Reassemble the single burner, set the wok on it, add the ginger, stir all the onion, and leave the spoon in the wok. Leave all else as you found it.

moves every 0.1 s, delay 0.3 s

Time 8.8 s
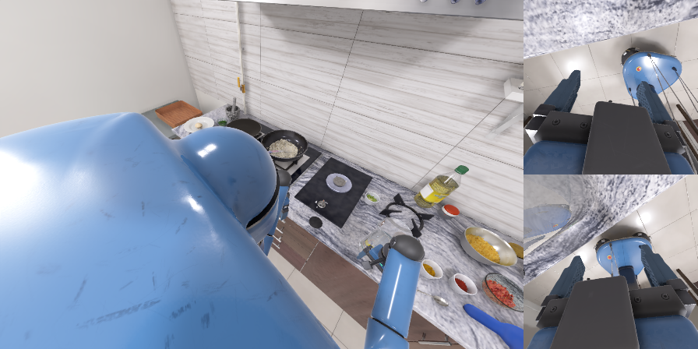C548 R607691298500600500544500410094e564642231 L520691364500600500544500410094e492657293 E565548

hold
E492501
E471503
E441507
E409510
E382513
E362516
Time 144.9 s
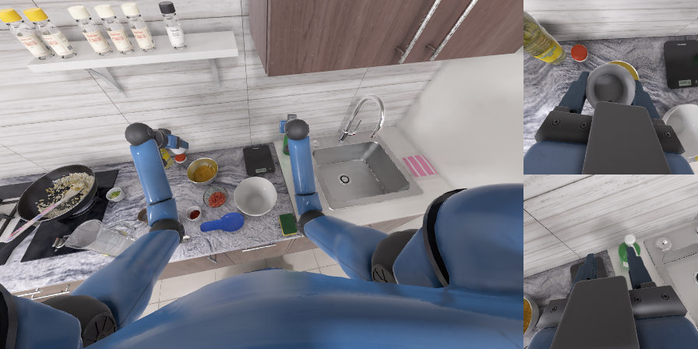C556 R529637413498556583600500502050e543644297 L407645385503581558600500494069e428638285 E490556

hold
hold
hold
hold
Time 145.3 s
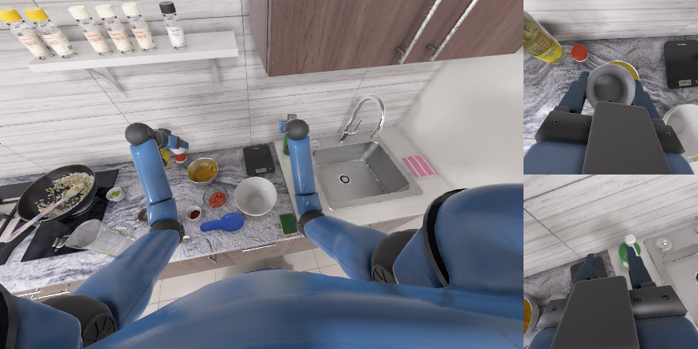C556 R529637413498556583600500502050e544644297 L407645385503581558600500494069e428638285 E490556

hold
hold
hold
hold
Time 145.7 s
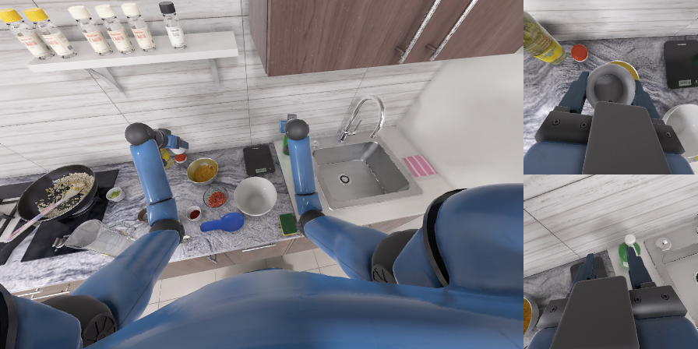C556 R529637413498556583600500502050e544644297 L407645385503581558600500494069e428638286 E490556

hold
hold
hold
hold
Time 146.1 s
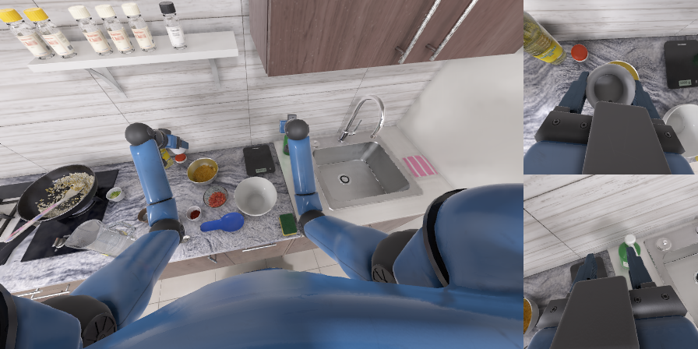C556 R529637413498556583600500502050e544644297 L407645385503581558600500494069e428638285 E490556

hold
hold
hold
hold
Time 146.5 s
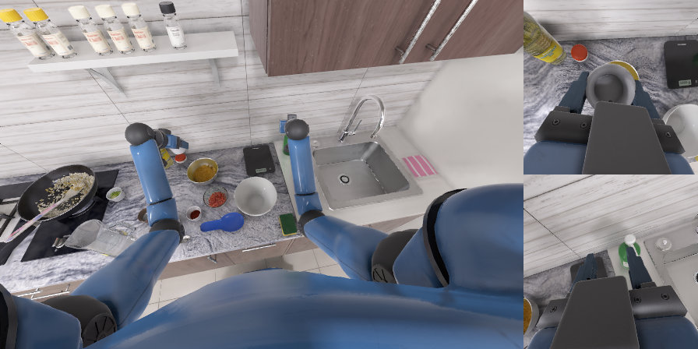C556 R529637413498556583600500502050e544644297 L407645385503581558600500494069e428638286 E490556

hold
hold
hold
hold
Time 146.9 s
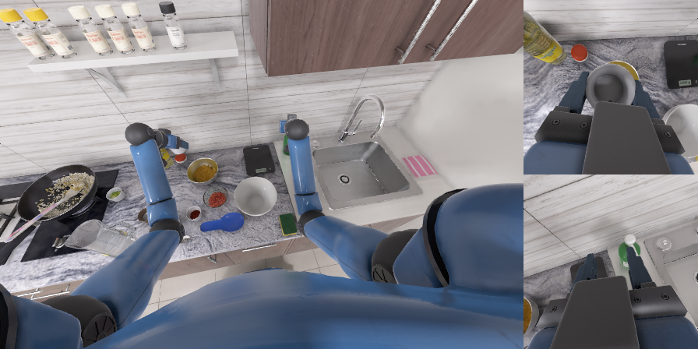C556 R529637413498556583600500502050e544644297 L407645385503581558600500494069e428638285 E490556

hold
hold
hold
hold
